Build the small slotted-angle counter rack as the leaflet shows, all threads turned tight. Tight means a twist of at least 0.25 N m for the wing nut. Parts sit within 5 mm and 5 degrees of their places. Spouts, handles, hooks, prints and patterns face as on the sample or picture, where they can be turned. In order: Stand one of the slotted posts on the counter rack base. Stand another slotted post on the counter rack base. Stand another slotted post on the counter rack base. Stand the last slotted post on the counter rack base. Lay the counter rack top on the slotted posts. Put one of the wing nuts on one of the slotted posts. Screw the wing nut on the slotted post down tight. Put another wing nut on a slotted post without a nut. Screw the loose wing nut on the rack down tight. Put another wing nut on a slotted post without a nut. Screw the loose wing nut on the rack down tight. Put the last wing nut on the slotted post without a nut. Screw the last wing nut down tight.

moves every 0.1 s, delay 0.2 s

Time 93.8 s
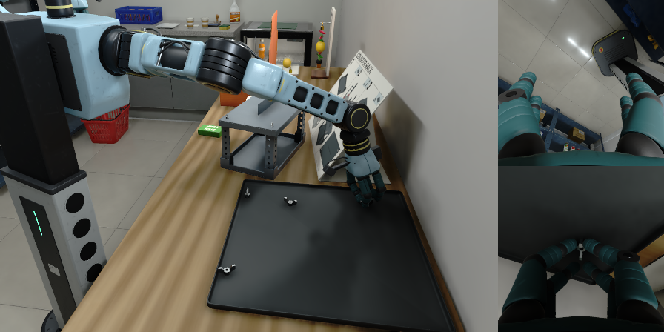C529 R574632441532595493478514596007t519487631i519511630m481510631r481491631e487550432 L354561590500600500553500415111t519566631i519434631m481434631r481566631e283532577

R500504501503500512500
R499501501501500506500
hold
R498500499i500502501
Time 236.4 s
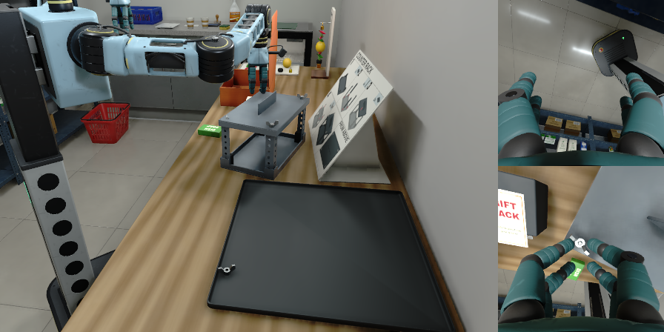C529 R507596548500600500498500400016t518484631i519516631m481516631r481484631e479557478 L383561617500600500514500401111t519566631i519434631m481434631r481566631e313532633

R507500507501571500500t501500500
R508500506501571500500
R509499504500571500500
R510499501500571500500
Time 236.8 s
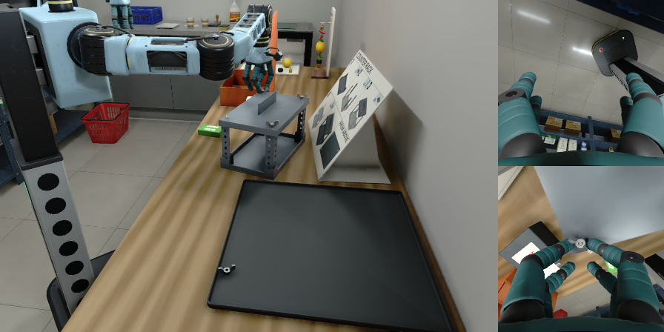C529 R508597552500600500425500433016t518484631i519516631m481516631r481484631e479556482 L382561617500600500514500401111t519566631i519434631m481434631r481566631e313532633

R511499498500571500500
R510500496500570500500
R509500494500570500500
R508500492500571500500
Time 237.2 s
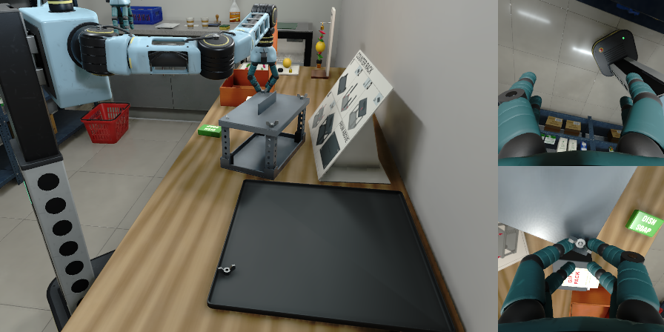C529 R511596553500600500400500500016t519484631i519516631m481516631r481484631e479557485 L383561617500600500514500401111t519566631i519434631m481434631r481566631e313532633

R507499490500571500500
R505499489500571500500
R503499488500571500500
R500500488500567500500
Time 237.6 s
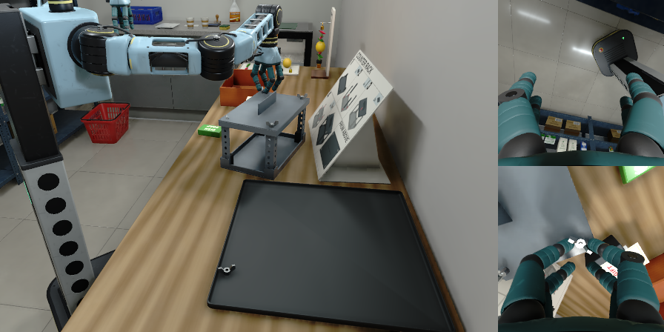C529 R515597551500600500441500581016t519484631i519516631m481516631r481484631e479557485 L383561617500600500514500401111t519566631i519434631m481434631r481566631e312532633

R499500491500548500500
R499499495i500499500
hold
hold
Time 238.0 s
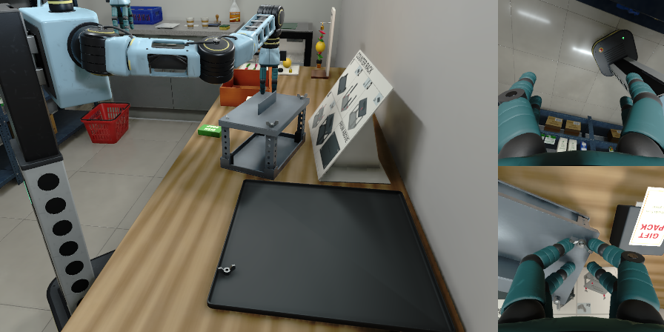C529 R516597548500600500507500600017t519484631i519517631m481516631r481484631e479558482 L383561617500600500514500401111t519566631i519434631m481434631r481566631e312532633

Rt499500499i500498500
hold
R499498501500488500500
R499496504500466500500
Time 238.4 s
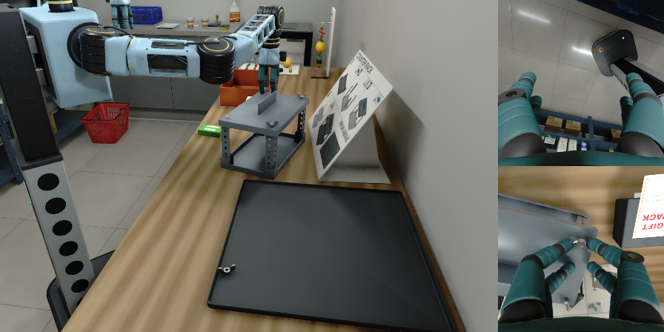C529 R516597547500600500520500598017t518484631i519517631m481516631r481484631e479559482 L383561617500600500514500401111t519566631i519434631m481434631r481566631e313532633

R498494508500446500500t500500501
R497491510500434500500
R495490509500430500500t501500501i500501500
R493489508500429500500
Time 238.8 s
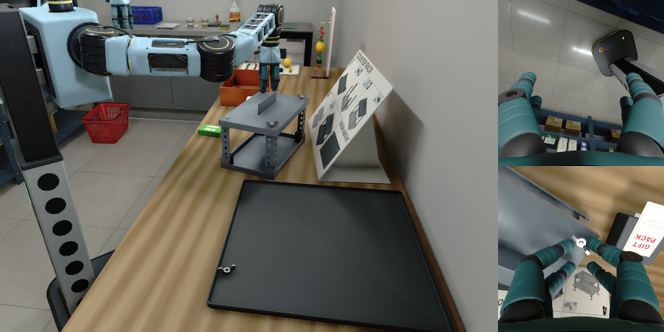C529 R516595549500600500479500598016t518484631i519515631m481516631r481484631e479558484 L383561617500600500514500401111t519566631i519434631m481434631r481566631e313532633

R491490507501430500500
R490492505501430500500
R489495503501430499500
R488497500500429499500
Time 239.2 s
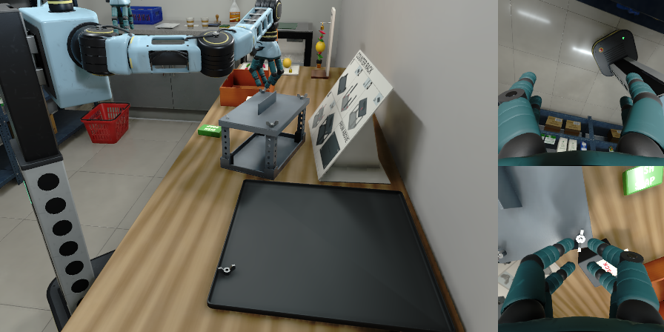C529 R514592552499600500420500560016t519484631i519516631m481516631r481484631e479555486 L383561617500600500514500401111t519566631i519434631m481434631r481566631e313532633

R488499498500429500500
R488500496500430500500
R489500494500430500500
R491500492500430500500
